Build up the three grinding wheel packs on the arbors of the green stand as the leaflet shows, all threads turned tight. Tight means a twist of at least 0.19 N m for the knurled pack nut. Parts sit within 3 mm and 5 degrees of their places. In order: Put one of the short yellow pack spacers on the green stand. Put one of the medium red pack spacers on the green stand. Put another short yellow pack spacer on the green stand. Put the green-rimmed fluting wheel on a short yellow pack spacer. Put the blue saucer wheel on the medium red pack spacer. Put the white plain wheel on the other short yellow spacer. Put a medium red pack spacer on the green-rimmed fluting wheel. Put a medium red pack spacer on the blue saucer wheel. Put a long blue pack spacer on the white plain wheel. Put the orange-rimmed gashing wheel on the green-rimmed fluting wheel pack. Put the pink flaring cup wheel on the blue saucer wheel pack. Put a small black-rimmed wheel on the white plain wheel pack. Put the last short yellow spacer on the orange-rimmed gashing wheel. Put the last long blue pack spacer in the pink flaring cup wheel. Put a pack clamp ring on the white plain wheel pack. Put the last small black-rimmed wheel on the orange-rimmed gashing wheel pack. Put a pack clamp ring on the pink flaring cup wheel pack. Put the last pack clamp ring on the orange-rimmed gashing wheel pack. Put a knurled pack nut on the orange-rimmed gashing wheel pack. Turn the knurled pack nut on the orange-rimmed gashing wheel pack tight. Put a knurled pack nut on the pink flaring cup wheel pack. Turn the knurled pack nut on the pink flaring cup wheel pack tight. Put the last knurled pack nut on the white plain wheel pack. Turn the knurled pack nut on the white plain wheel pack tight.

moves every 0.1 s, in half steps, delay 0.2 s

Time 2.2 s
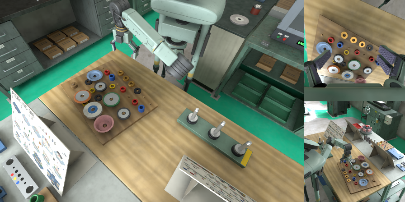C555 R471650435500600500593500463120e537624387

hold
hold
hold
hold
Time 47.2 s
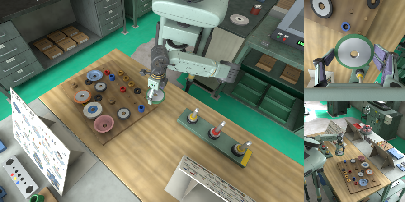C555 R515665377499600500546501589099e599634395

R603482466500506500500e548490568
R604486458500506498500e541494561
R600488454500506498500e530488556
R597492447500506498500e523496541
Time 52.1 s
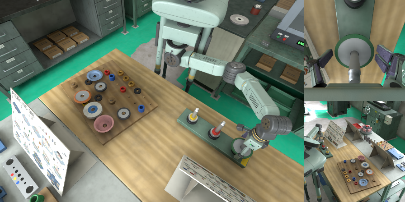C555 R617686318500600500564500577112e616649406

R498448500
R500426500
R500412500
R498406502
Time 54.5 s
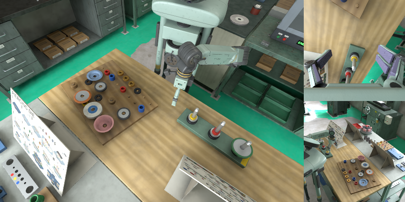C555 R537658374499600497536503593116e614629415

R399522552500490504500e450474462
R401524553502490504500e442488447
R403526551502490502500e429512423
R401526551500488504500e417516420
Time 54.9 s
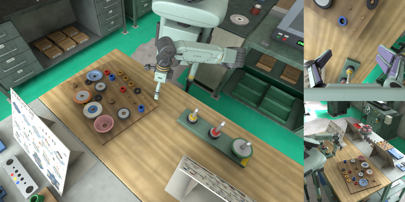C555 R516662386498600496528504596116e604624406

R399524552500488504500e408510429
R401524553500490504500e399510436
R401524551500490502500e390512441
R401524551500490502500e385512448
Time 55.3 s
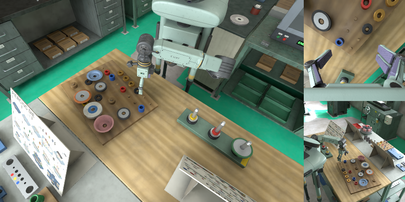C555 R495667397498600495520505598116e587626391

R401524551502490504500e380520455
R401524551502490504500e383514470
R401526551500490504500e378518479
R399524552500488504500e378514489
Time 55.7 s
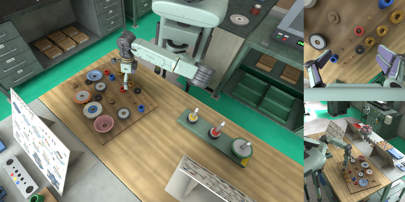C555 R474672408497600495512505599116e561628380

R401524551500488502500e383512500
R404524549500490502500e382522506
R401524551500490504500e387520515
R399526552500490504500
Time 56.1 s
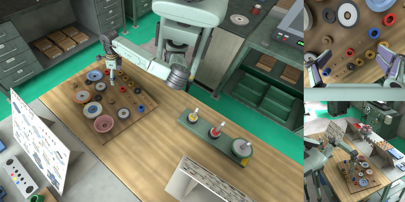C555 R452678419497600495504506600116e535630378

R401524551500490504500
R404524549500490504500
R412522544500490504500
R431516534500492504500
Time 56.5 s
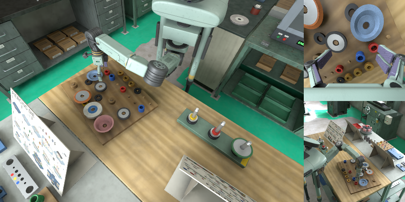C555 R431683431497600494496506600116e511632384

R453510523500494504500
R475506509
R488504503
R496502502
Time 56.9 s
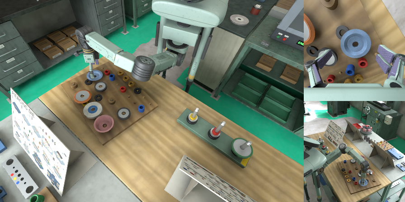C555 R418686437496600493490506599116e496633392

hold
hold
hold
R498512498
R498526500500500498500
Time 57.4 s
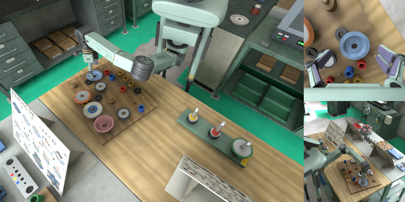C555 R418686438495600494490506599116e496633392

R498538500
R498542500
R498536498
R498526498
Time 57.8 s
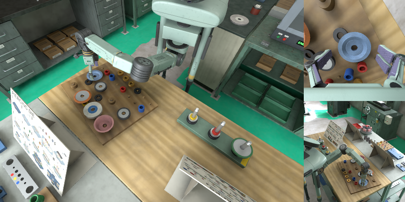C555 R417691438496600494490506599116e495636392

R500514500
hold
R500500500
R500500500500500500470
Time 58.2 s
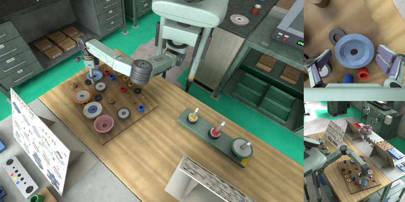C555 R417697437496600494490506599116e494638391

hold
hold
hold
hold
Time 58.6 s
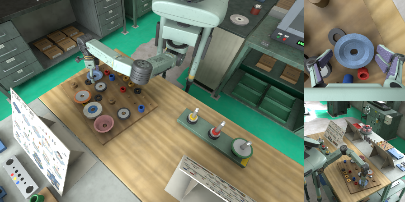C555 R417697437496600494490506599110e494638391

hold
hold
hold
hold
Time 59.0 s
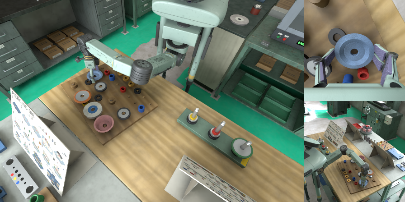C555 R417697437496600494490506599098e494638391

hold
R500480500
R500456498
R504432497500502500500
R513418493500506500500
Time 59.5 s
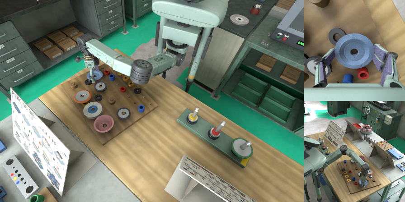C555 R417696437496600494490506599098e495637391

R539430480500508500500
R566448468500512498500
R586468456500512498500e578498457
R593478451500512496500
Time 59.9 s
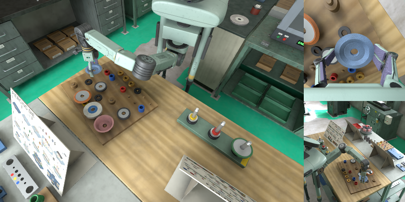C555 R421680435495600494494506600098e499631391

R595484451500512496500
R596484451502512496500
R596484451500512496500
R595486451500512496500
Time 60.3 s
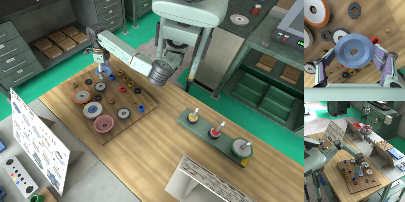C555 R440675425496600495503506600098e518631382

R595486451500512496500
R596484451500512496500
R597484449500512498500e607514497
R596484451502512498500e612506507
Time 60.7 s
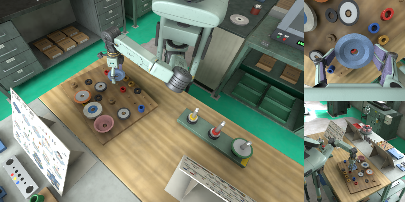C555 R460671415496600495513505599098e539634376

R596484451500512496500e614496520
R596484451500512496500e612496527
R595484451500512498500e611498535
R595484451500512498500e608498543
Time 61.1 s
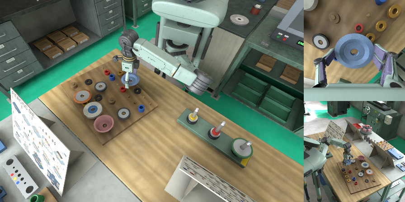C555 R484667403497600496523505597098e570636378

R595484451500512496500e606492555
R595484451500512498500e597492562
R595484451502512498500e589496563
R595484451502512498500e580490570
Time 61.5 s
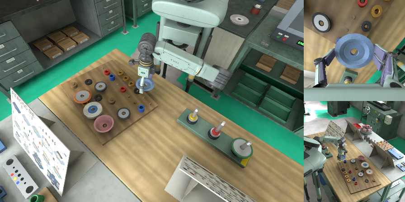C555 R502664393498600497531504595098e587635386

R595484451500512498500e571482579
R597484449498512498500e560494568
R595486449500512498500e551496562
R593488447500512498500e543488564
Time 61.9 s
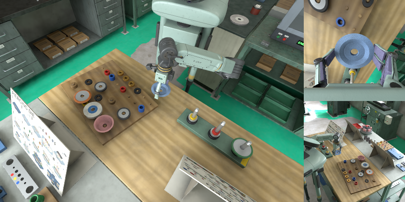C555 R525660381498600498541503591098e608634404

R593490445500512498500e534492554
R593492445500512498500e527492547
R593496443500512498500e521494541
R591498442498510498500e515502526
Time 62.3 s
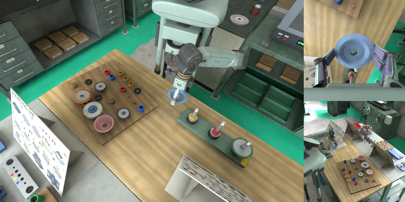C555 R542658371498600499548502588098e615633414

R590498440498512498500e509494523
R592500438500512498500e504494515
R588500440498512496500e502504500
R588502440498510498500e500502498
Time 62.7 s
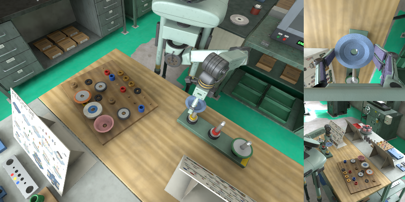C555 R565657357498600500557501582098e619632421

R588502442500508498500e495494495
R581502445500506498500e491490493
R562502457498504498500
R542500471
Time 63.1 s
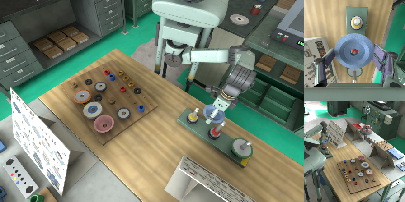C555 R581657346499600501562500578098e619632420

R520500484
hold
hold
hold
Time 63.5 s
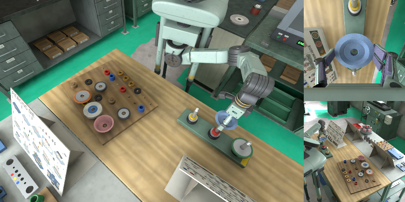C555 R591658340499600500564500577098e617632419

R500510500
R500524502
R500530500
R500532500
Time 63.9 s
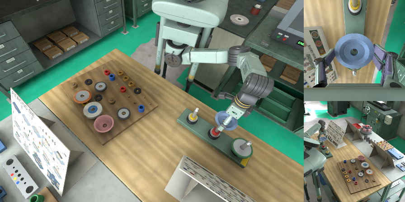C555 R591659339500600500564500577098e618632419

R500544500
R500560500
R500566498
R500564498
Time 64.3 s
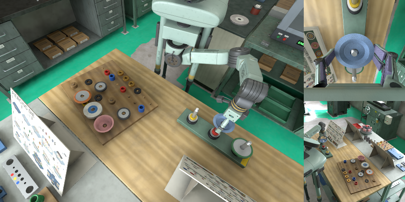C555 R591666340500600500564500577098e620636420

R500552498
R500534498
R500516500
hold
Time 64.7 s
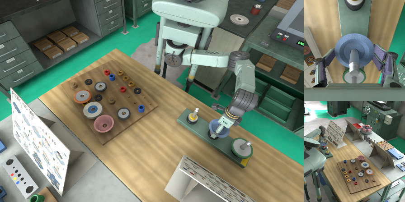C555 R591680340500600500564500577098e623643421

hold
R500502498500500500514
hold
hold
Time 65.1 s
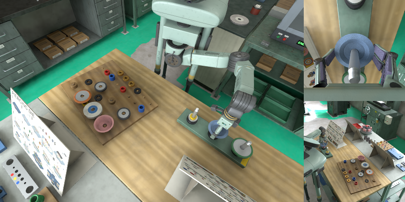C555 R591682340500600500564500577098e624644421

hold
hold
hold
R500488500
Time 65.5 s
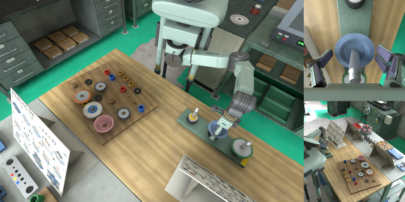C555 R591682339500600500564500577112e624644421

R500466500
R500442502
R500422502
R494412503
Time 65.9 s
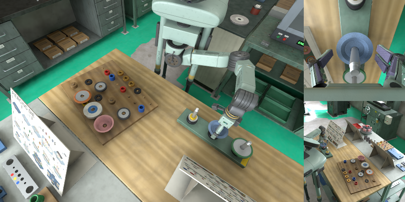C555 R592677339500600500564500577112e623643421

R487414507
R467432520500500500504
R437462541e495484505
R417486555
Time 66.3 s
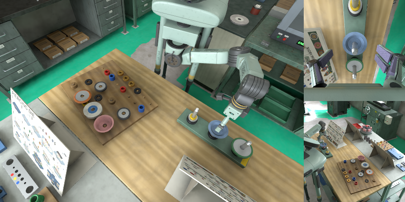C555 R590659341500600500564500577112e619634419

R410496560e502500504
R408500562502500500500e500500500
R408502562e497498494
R406502559e492500483
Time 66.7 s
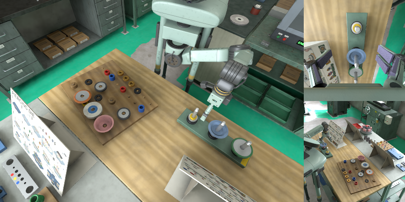C555 R572656353500600499564500577116e618631421

R403504555e485498474
R400508548e478496465
R397510540e468488462
R395514532
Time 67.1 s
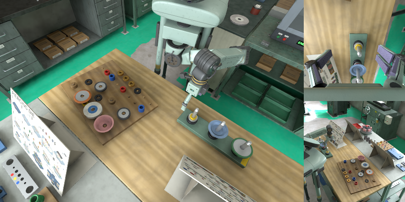C555 R551656365501600499564500577116e617630418

R390518523
R394522513
R391526505e437494434
R393528499e430508425
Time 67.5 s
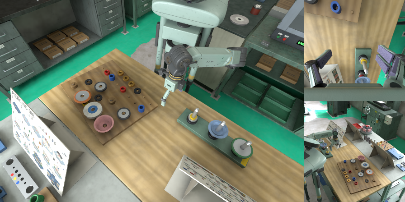C555 R529659371501600500564500577116e608626409

R394528497e425506433
R394526497e419510436
R392526497e411520433
R390528495e408514443
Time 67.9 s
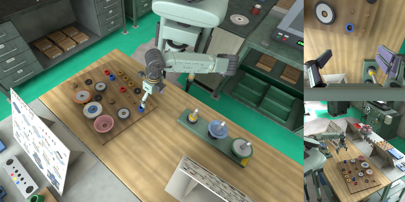C555 R506665372501600500564499577116e592625395

R392530495
R392528497e402518458
R392528497e400534458
R392530497e399528468
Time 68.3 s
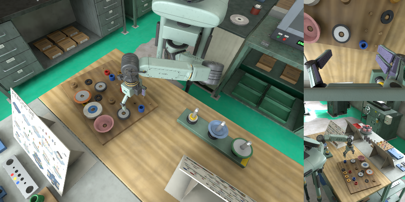C555 R482671371501600500564499577116e572627383

R394528497
R394526497
R390528495
R392530495
